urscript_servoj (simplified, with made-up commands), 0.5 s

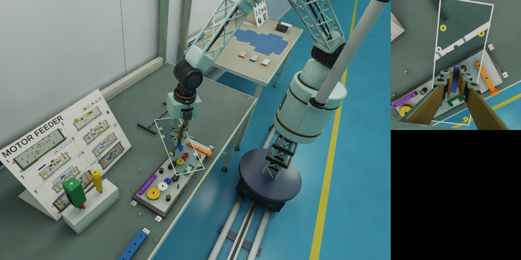R joints -58 51 96 -2 31 98, 475 702 909, 2 1 -100, -63 -78 -2, 13. Torso joints 219. Base. Camera 113 1393 1705, 28 -68 -68, -86 -49 13
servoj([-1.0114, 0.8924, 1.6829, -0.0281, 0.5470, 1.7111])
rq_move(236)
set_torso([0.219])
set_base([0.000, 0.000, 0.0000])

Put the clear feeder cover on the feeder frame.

servoj([-1.0770, 0.9237, 1.5972, -0.0173, 0.6100, 2.1641])
rq_move(242)
set_base([0.000, 0.000, 0.0001])
